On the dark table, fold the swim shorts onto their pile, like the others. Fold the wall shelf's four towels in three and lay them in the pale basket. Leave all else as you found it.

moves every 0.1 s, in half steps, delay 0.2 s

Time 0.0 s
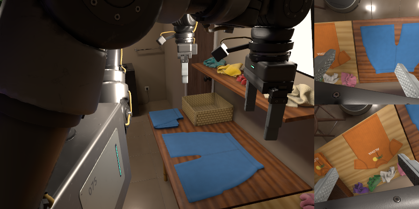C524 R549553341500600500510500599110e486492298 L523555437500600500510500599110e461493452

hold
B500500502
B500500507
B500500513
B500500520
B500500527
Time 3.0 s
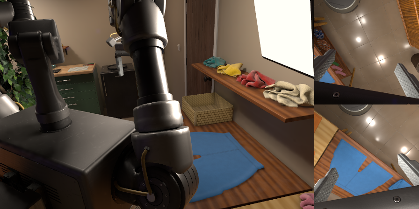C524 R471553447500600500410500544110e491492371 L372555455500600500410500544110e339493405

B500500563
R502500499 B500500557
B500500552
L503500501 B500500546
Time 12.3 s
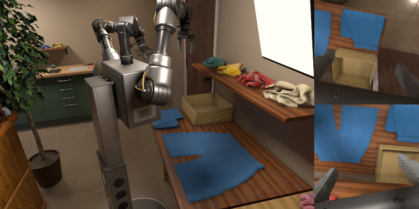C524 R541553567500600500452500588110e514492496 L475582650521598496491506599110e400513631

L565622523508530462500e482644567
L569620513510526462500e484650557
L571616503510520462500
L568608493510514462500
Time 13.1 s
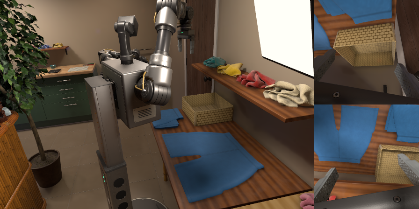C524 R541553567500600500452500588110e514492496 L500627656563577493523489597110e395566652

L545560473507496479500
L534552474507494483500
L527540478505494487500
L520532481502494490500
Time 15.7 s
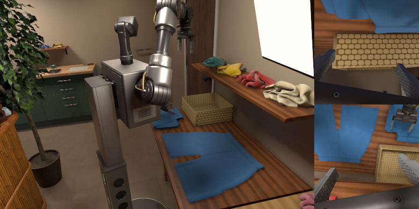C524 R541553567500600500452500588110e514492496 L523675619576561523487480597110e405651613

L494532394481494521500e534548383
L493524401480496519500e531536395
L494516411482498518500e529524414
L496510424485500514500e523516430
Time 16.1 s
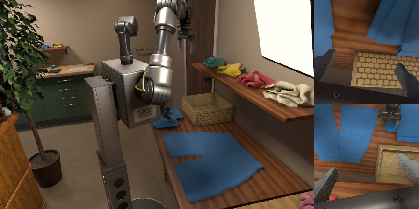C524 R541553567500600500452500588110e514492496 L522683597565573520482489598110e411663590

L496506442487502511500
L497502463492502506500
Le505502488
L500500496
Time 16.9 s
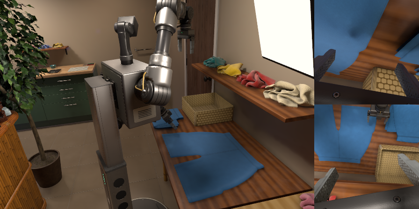C524 R541553567500600500452500588110e514492496 L521686580557582510483500599110e416667571

R501504502501502502500
R503516510504504503500
R506530521504508504500 Le501498515
R509546531506512508500
R508560543509516513500
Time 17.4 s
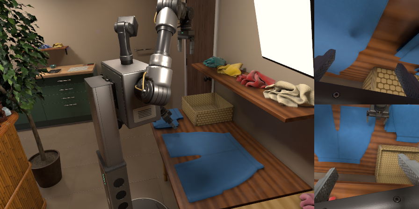C524 R541554568499600501454499589110e515492496 L521686580557582510483500599110e416667571

R507574550512522516500
R502584555514528520500e571542518
R498594559516534523500e579552519
R491600567517538530500e587564522
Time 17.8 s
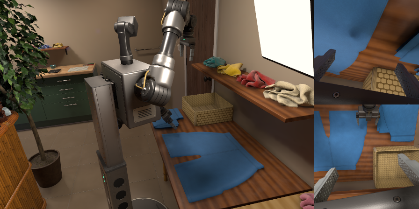C524 R543566576491599507464490593110e525498500 L521686580557582510483500599110e416667572

R484604571518544536500e593578521
R477606571516550541500e592588519
R473606571514556547500e593602516
R468600570513560549500e588610515
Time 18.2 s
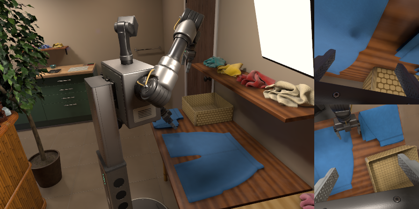C524 R541585588476595521492476597110e541510504 L521686580557582510483500599110e416667572

R468594565511564555500e583620510
R468586561507564559500e573624504
R474580555503566561500
R478574551499566561500
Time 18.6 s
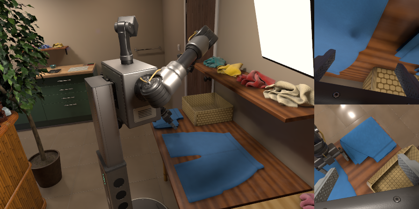C524 R535606602459581542539474589110e558531508 L521686580557582510483500599110e416667572

R486568543497564562500
R490562534496560560500
R495556527496556555500
R499552521494552550500
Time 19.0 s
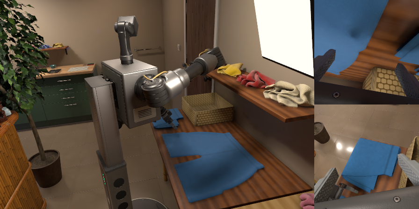C524 R531621612452563561579500561110e569557508 L521686580557582510483500599110e416667572

R503548514494546546500
R505540511494538538500e505568488
R505532506495530531500
R504524503495522522500
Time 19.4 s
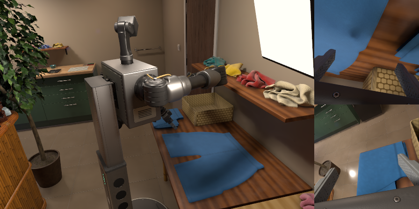C524 R531631617457549576590533529110e573578505 L521686580557582510483500599110e416667572

R503516501498514514500
hold
hold
hold
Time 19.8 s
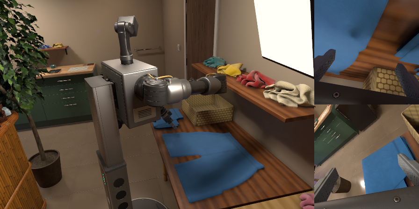C524 R531637618462545581586549513110e573586503 L521686580557582510483500599110e416667572

hold
R498498501499502503500
R501494506501508511500
R502488513503518523500
R509482518503530537500
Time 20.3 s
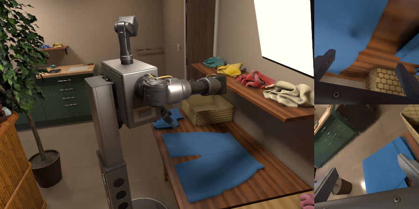C524 R532637618463544582585550512110e573587503 L521686580557582510483500599110e416667572

R518474522503542552500
R535470521506554566500
R555474513507564581500
R581480502509572594500
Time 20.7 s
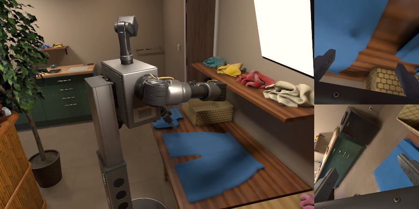C524 R534633622471533590568573495110e573595501 L521686580557582510483500599110e416667572

R608496484509580605500
R630518460510584611500
R645546433511590617500
R651572403512594619500
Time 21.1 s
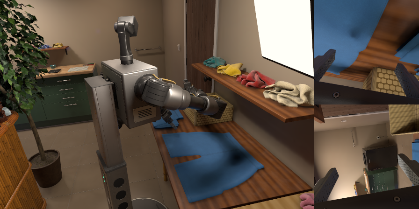C524 R552630621504519598501598481110e569614493 L521686580557582510483500599110e416667572

R644598377515596615500
R631620355516598608500e438594428
R608630339514596600500e437582431
R583632334513592589500e440568434
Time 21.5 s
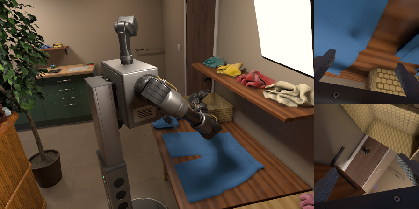C524 R581646601545532583426566514110e560637480 L521686580557582510483500599110e416667572

R559624339511586577500e441558440
R537608354508574561500e450544449
R518588379505562547500e459532458
R508566409503546534500e471520469
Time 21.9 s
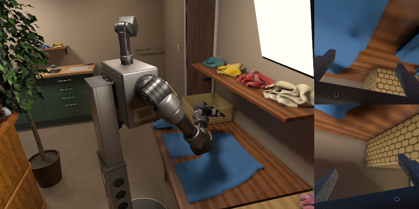C524 R596671569561559554427516566110e547651466 L521686580557582510483500599110e416667572

R503538443501528520500 L500500500
R503516474500514509500
hold
hold
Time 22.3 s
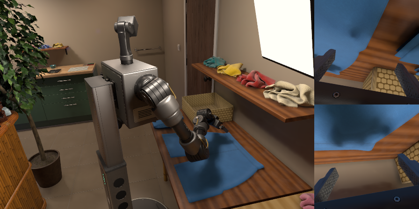C524 R597682552560570538446500584110e540656459 L521686580557582510483500599110e416667572

hold
hold
R528516515496504504484 L492512488498500510484
R555532531494510510468 L484524477495498522468
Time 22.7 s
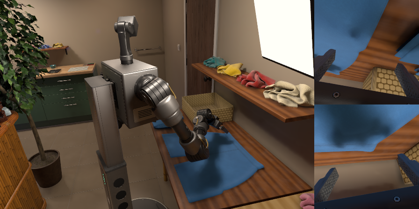C524 R598683552560571537447500585110e540656459 L521686580557582510483500599110e416667572

R569538540494512514500 L483530475495498527500
R565538537492514515466 L484532477495500529461
R553536530492514515500 L484530477494500528500
R539532521494512514484 L484528477494500528478
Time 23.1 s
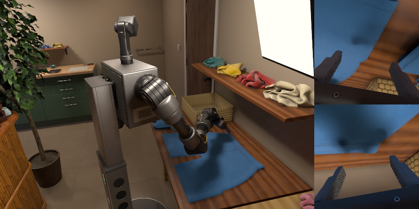C524 R608688558557576531453500588075e541654470 L518690576545589509482500598080e419667575

R526530512495510512500 L488526486496500524500
R514530506494510510500 L492526493496500520500
R506528504496506506500 L495526498497500513500
R500526500 L497524499
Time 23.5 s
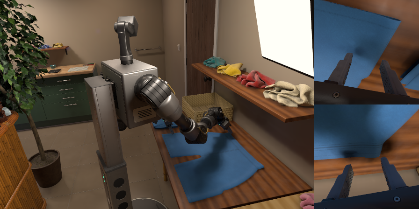C524 R615695562552582523460500592051e543648484 L515696572529596505482500598051e425668570

R497522499 L499522498
R497522499 L499520498
R500520500 L500522500
R501518502 L501520502
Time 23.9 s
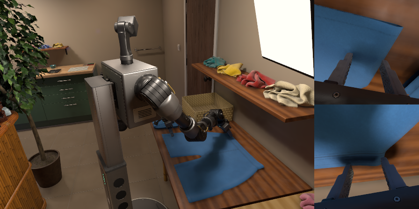C524 R615700562551584521462500592051e543647487 L515701572525597504482500598051e426668568

R500512500 L500512500
hold
L500504500
hold
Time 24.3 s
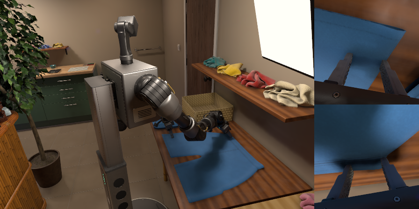C524 R615703562551583521462500592051e543646488 L515704572525597504482500598051e426668568

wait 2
R503504496498500501492 L501504497500500500492
R504504494498500501490 L502504495500500500490
R505504491499500503490 L501504493500500500490
R504504489501500502490 L501504493501500502490
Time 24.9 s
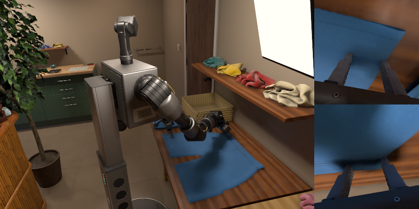C524 R615703562551583521462500592051e543646488 L515704572525597504482501598049e425668568

R504504489 L503504492
R505504488500502500490 L501504493501500502492
R505504491498502501490 L501504493500500500500
R505504491498500501490 L501504493500500500494
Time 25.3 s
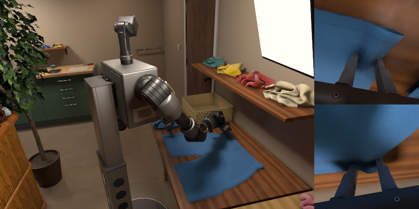C524 R616703560551584521461500592033e543647486 L515704570525597504482500598031e426668570

R505504491498500501494 L500504491
R504504489500500500490 L501504493500500500493
R504504489 L500504491
R505504491500500500495 L501504493501500502493
